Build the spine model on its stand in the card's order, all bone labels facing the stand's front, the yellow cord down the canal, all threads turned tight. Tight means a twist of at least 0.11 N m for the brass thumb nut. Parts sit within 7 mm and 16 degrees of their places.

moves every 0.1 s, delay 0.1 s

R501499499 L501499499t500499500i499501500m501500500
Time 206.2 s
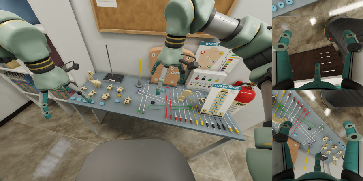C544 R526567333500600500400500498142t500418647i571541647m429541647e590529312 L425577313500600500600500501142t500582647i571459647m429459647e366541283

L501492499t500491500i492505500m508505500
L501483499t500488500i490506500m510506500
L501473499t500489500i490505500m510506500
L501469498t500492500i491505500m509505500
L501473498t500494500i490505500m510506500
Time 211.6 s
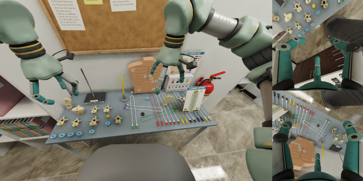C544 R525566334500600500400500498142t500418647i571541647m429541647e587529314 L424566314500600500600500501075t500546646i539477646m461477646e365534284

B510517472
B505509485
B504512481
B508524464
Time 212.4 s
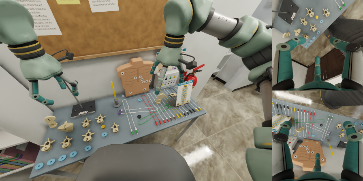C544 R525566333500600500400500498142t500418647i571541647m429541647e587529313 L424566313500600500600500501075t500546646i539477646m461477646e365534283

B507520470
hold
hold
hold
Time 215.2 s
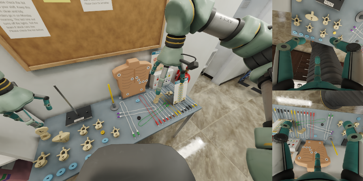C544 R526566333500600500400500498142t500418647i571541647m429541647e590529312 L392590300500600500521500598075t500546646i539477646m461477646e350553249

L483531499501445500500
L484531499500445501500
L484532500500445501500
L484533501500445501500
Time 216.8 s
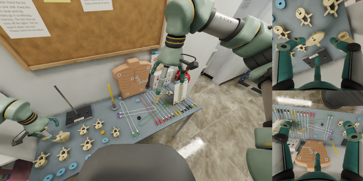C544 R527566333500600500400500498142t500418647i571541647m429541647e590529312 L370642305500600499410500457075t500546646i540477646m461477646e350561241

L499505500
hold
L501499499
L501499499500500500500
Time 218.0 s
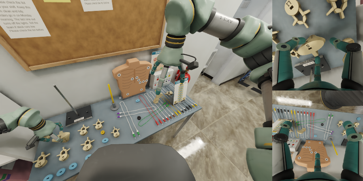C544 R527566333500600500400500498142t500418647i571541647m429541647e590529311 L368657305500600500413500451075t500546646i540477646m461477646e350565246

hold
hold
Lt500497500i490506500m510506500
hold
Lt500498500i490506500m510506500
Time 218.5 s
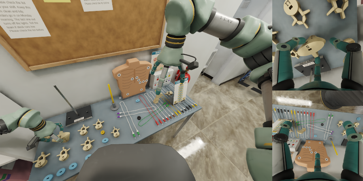C544 R527566333500600500400500498142t500418647i571541647m429541647e590529312 L368658305500600500413500451073t500545646i538478646m462478646e350565246

L501498499i490505500m510505500
Li488504500m511504500
Li488503499m512503499
hold
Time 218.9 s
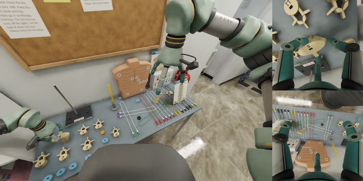C544 R527566333500600500400500498142t500418647i571541647m429541647e590529312 L368658306500600500413500451064t500543646i534483648m466483648e350565246

hold
Lm512502498
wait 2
L501485499
L502469501
L504446505
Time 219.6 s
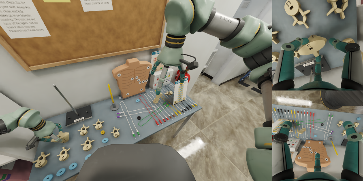C544 R526566333500600500400500498142t500418647i571541647m429541647e590529311 L368656305500600500413500451063t500543646i534483648m466483648e350565245

L507430508
L509418511500501500500
L510414512
L510413513500502500500
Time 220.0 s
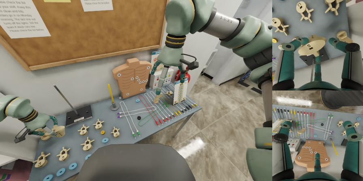C544 R527566333500600500400500498142t500418647i571541647m429541647e590529312 L370635308500600500412500452063t500543646i534483648m466483648e350561242

L511413513
L511413513500502500500
L511413513499502500500
Re499501501 L511413515499502500500e507483536
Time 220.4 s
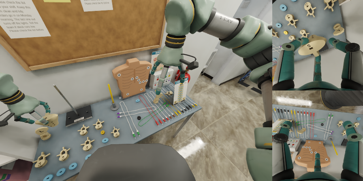C544 R527566333500600500400500498142t500418647i571541647m429541647e590529311 L373608313500600501411500453063t500543646i534483648m466483648e350558245

L510414518499502499500e510476542
L509415524e513467544
L508418530500502500500e518456547
L506422538500502500500e523446545
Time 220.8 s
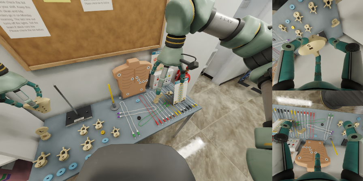C544 R527566333500600500400500498142t500418647i571541647m429541647e590529311 L375582319500600500410500455063t500543646i534483648m466483648e352552256

L503427546e530437544
L498438555500501500500e539432548
L495449562500501501500e547437550
L492464560e548453550
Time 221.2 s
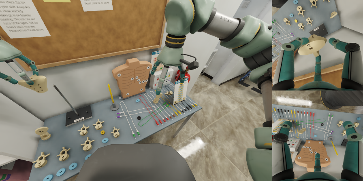C544 R527566333500600500400500498142t500418647i571541647m429541647e590529311 L376561335501600499410501457063t500543646i534483648m466483648e361534270

L492477552e545469546
L494489534
hold
hold
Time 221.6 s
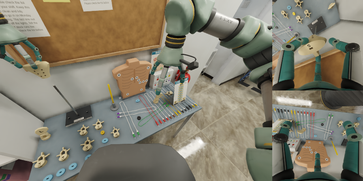C544 R526567332500600500400500498142t500418647i571541647m429541647e590529311 L373554350500600499409500458063t500543646i534483648m466483648e374521283

hold
L502498498501500500500
hold
hold
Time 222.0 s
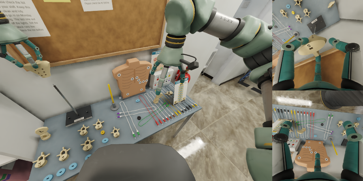C544 R526566332500600500400500498142t500418647i571541647m429541647e590529311 L373554351500600500409500458063t500543646i534483648m466483648e375521285

L502514500500499501500
L501528500500498501500
L500538499
L500536498
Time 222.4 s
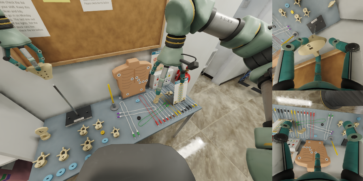C544 R526566333500600500400500499142t500418647i571541647m429541647e590529311 L373559351499600500410499457063t500543646i534483648m466483648e373523285

L501529498
L502523498
L503521498
L502525498
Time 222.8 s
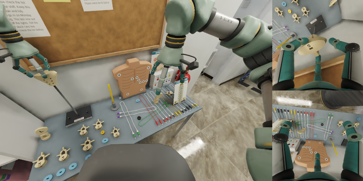C544 R527566332500600500400500498142t500418647i571541647m429541647e590529311 L373569351499600500410499456063t500543646i534483648m466483648e370530284

L500536498503500495500
L499548498505500489500
L498553497508500483500
L497553496510500480500
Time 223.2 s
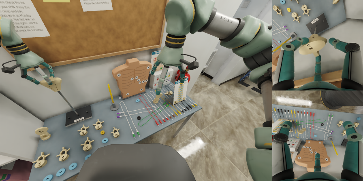C544 R526566333500600500400500498142t500418647i571541647m429541647e590529311 L372581351505600502410506456063t500543646i535484648m467483648e365538282

L498553496511500478500
L499555497511499478500
L500561498509499483500
L500567498506499489500
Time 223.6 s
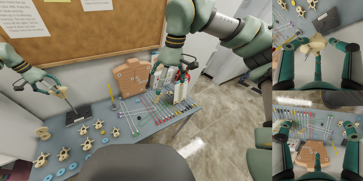C544 R527566333500600500400500498142t500418647i571541647m429541647e591529311 L373600351528595513414531458063t500543646i534484648m467483648e359553274

L500571498
L501573498
L501573498
L501573499501500500500
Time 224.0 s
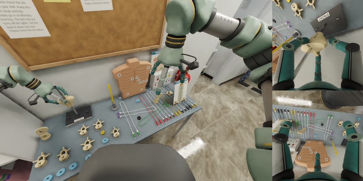C544 R527566333500600500400500498142t500418647i571541647m429541647e591529311 L372622351534593516417538459063t500543646i534484648m467483648e358563271

L501571499
L501568498
L501556498
L501541498
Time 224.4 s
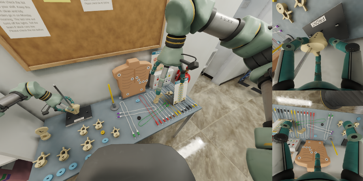C544 R527566333500600500400500498142t500418647i571541647m429541647e590529311 L373645351535592516417538459063t500543646i534484648m467483648e360573272

L501523498
hold
hold
hold
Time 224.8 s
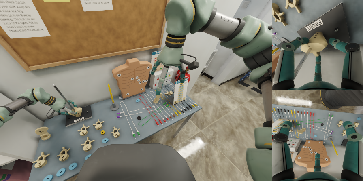C544 R527566333500600500400500498142t500418647i571541647m429541647e590529311 L373654351534592517417538459063t500543646i534484648m467483648e361578274

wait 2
L501500499i494501499m506501499
Li500501500m501500500
Lt500502500i501499500m499499500
Lt500503500i502499500m498499500
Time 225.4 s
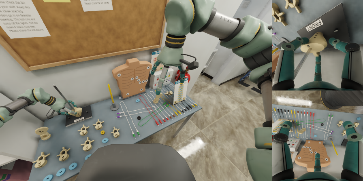C544 R527566333500600500400500498142t500418647i571541647m429541647e590529311 L372654351534592517417538459064t500543646i535483648m466483648e361578274

Lt500505500i503498500m497498500
Lt500503500i503498500m497498500
Lt500499500i503498500
Lt500497500i503496499m496497499
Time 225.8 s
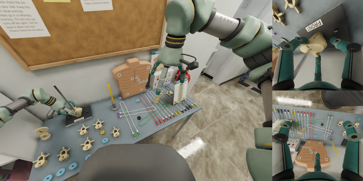C544 R527566333500600500400500498142t500418647i571541647m429541647e590529311 L372654351534592517417538459072t500548646i538482648m463481648e362578274

Lt500497500i501497499m498497499
Lm500498499
L499491498i499499499m501499499
L495479496
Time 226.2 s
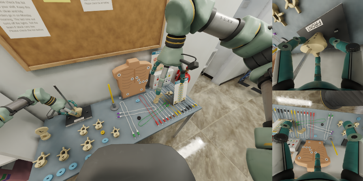C544 R527566333500600500400500498142t500418647i571541647m429541647e590529311 L372654351534592517417538459073t500545647i539479647m461478647e361578274

L495473483499500502500
L500476462498500505500
L508486441496501509500
L516497427494502513500
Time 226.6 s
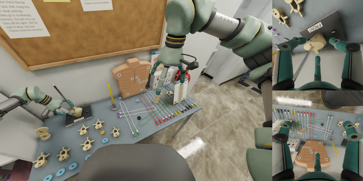C544 R527566332500600500400500498142t500418647i571541647m429541647e590529311 L371648345532594516416535459072t500545647i539478647m462478647e358574269

L520503424494510517500
L522507427496523519500
L521508435497535518500
L521508444498544516500
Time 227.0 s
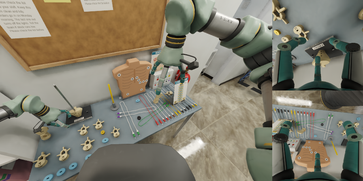C544 R527566333500600500400500498142t500418647i571541647m429541647e590529312 L376649322515599508406517469073t500545647i539478647m462478647e352568254

L521506452498548513500
L523505456498550510500
L528505459498551507500
L534505461499551504500
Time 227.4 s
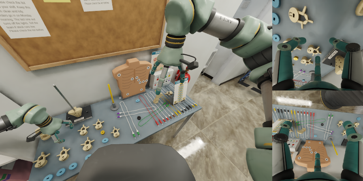C544 R527566333500600500400500498142t500418647i571541647m429541647e590529311 L382652306503600501402503520073t500545647i539478647m462478647e351566247

L546505467499546502500
L561504475500537501500e506513524
L573502489500526500500e512523543
L579499504e520528561
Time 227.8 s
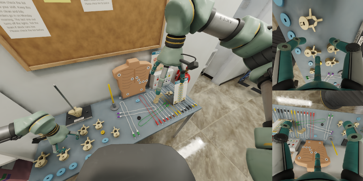C544 R527566333500600500400500498142t500418647i571541647m429541647e590529312 L397654297500600500423500564073t500545647i539478647m462478647e351567248

L579497518e529531573
L577494529
L574492537
L570489544
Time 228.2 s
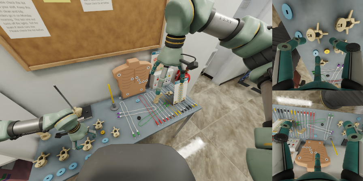C544 R526567333500600500400500498142t500418647i571541647m429541647e590529312 L421653302501600500429500570073t500544647i539478647m462478647e358576268

L565488549
L559486554
L551486552
L541487547
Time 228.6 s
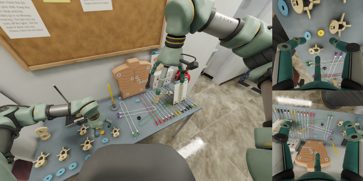C544 R526566333500600500400500498142t500418647i571541647m429541647e590529311 L441650318501600500428501570073t500544647i539478647m462478647e373582291

L529489534
L516493520
hold
hold
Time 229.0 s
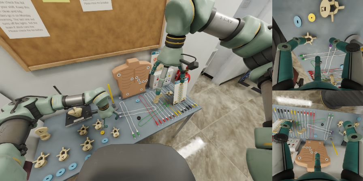C544 R526566332500600500400500498142t500418647i571541647m429541647e590529311 L450647328501600500428501570073t500544647i539478647m462478647e384581301

hold
hold
hold
hold
B501498495
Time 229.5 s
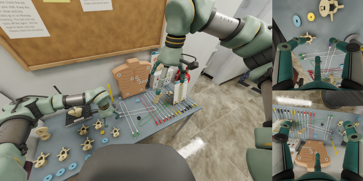C544 R526566333500600500400500498142t500418647i571541647m429541647e590529311 L450647329501600500428501570073t500544647i539478647m462478647e385581302

B505491482
B511481464
B515472447
B518468438
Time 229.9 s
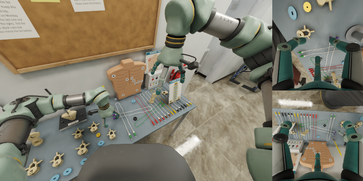C544 R527566333501600500400501498142t500418647i571541647m429541647e590529314 L451647330502600500428501570073t500544647i539478647m462478647e385581301

B518467436
B516470443
B512477456
B507488476
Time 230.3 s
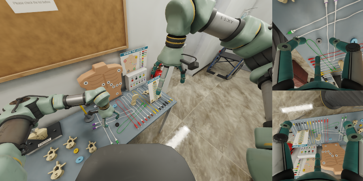C544 R526567332499600500400499498142t500418647i571541647m429541647e585529310 L449647328500600499428500570073t500544647i539478647m462478647e380581298

B504494486
B508493480
B515486463
B522479447
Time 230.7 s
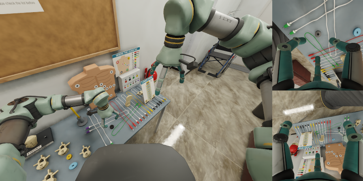C544 R526566333501600501400501498142t500418647i571541647m429541647e590529314 L450647330501600501428501570073t500544647i539478647m462478647e385581301

B526475438
B527474436
B524476443
B518482456
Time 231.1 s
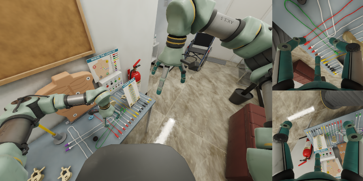C544 R527567333499600499400499499142t500418647i571541647m429541647e586529310 L450647328500600499428501570073t500544647i539478647m462478647e382581297

B510490474
hold
hold
hold
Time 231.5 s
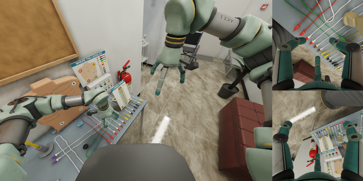C544 R525566331500600500400500498142t500418647i571541647m429541647e588528311 L449647328500600500428500570073t500544647i539478647m462478647e383581301

hold
hold
hold
hold
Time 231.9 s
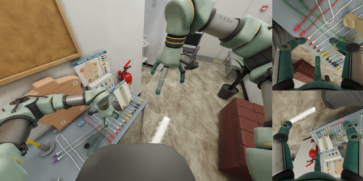C544 R526567333500600500400500499142t500418647i571541647m429541647e590529311 L450647329501600500428501570073t500544647i539478647m462478647e385581302

hold
hold
hold
hold
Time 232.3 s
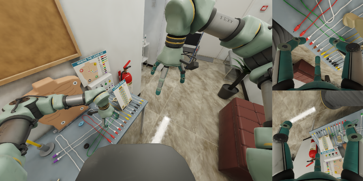C544 R526566332500600500400500498142t500418647i571541647m429541647e590529311 L450647329501600500428501570073t500544647i539478647m462478647e385581302

hold
hold
L495496509498500502500t500496500i496502500m504502500
L489493521495500505500t500488500i489506500m511506500
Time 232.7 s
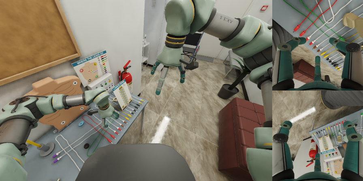C544 R526566333500600500400500498142t500418647i571541647m429541647e590529311 L450647329501600500428501570072t500544647i539478647m462478647e385581302

L483490536489500512500t500488500
L479488546483500518500t500498500i498501500m502501500
L477485554480500520500t500492498i489506497m510506497
L474483560482500518500t500496500i496502500m503502500
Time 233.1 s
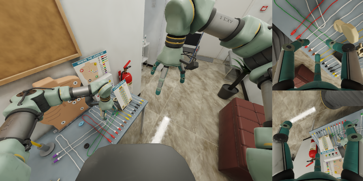C544 R526566333500600500400500498142t500418647i571541647m429541647e590529311 L444645340488598487428500570054t500535647i530483647m470483647e391576308

L474482556487500513500t500490497i487507496m512507496
L476484548t500500501i501499501m499499501
L481488532
hold
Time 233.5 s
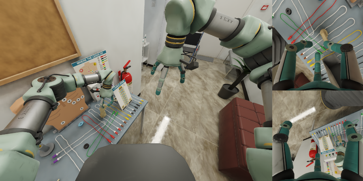C544 R526567332500600500400500498142t500418647i571541647m429541647e589529311 L436640356475593473428501570037t500528645i522487645m477487645e407566317

L494496506m498499501
hold
hold
hold
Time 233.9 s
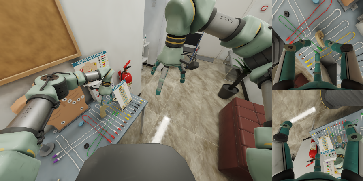C544 R526566332500600500400500498142t500418647i571541647m429541647e590529311 L434639360474593473428500570044t500530647i526485647m474485647e410565319

L498510497500500501500
L495520495
L492530492
L490532490
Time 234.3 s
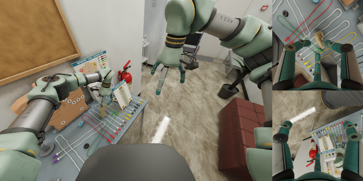C544 R526566332500600500400500498142t500418647i571541647m429541647e590529311 L433642359473593473429500570044t500530647i526485647m474485647e410567319

L491528491
L494521492
L497512495
hold
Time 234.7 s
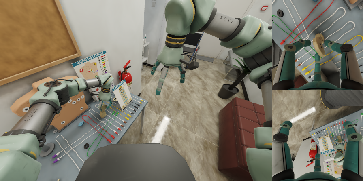C544 R526566332500600500400500498142t500418647i571541647m429541647e590529311 L431651357473593473428500570044t500530647i526485647m474485647e409573317

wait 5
L499498498
hold
hold
hold
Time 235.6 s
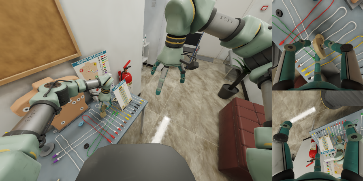C544 R526566332500600500400500498142t500418647i571541647m429541647e590529311 L430652357473593473428500570044t500530647i526485647m474485647e408574317

Lt500496500i497502500m504502500
Lt500488500i490506500m511506500
Lt500488500i490506500
Lt500488500i489506500m511506500
Lt500496499i495503498m505503498
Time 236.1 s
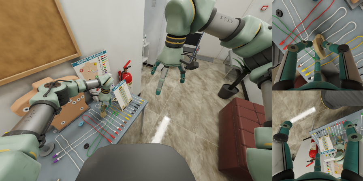C544 R526566332500600500400500498142t500418647i571541647m429541647e590529311 L430652357473593473428500570027t500521647i519489647m481489647e408574317

Lt500489495i486508493m514508493
Lt500482490i478513485m522514485
Lt500477486i476515482m524515482
L500496498t500477486i483514487m517514486
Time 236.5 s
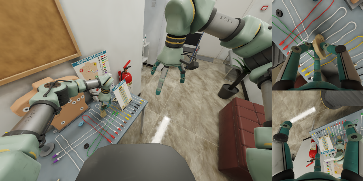C544 R526566332500600500400500498142t500418647i571541647m429541647e590529311 L430652356473593473428500570008t500516646i507493643m493493643e408574317

L502485496501500499500t500476486i486514489m515514488
L505474492503500498500i487515489m514515488
L513468481508500493500t500477487i487516489m514516488
L520469470513500488500t500478488i488516489m513516488
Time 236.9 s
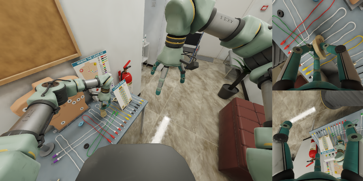C544 R526566332500600500400500498142t500418647i571541647m429541647e590529311 L430650356474593474428500570006t500515645i505493642m494493643e406572316

L526471461517500483500t500479488i489516490m512516489
L532470452518500482500i490516490
L538468446517500482500t500479488i492515491m510515490
L539470447512500487500i493515492m509515491
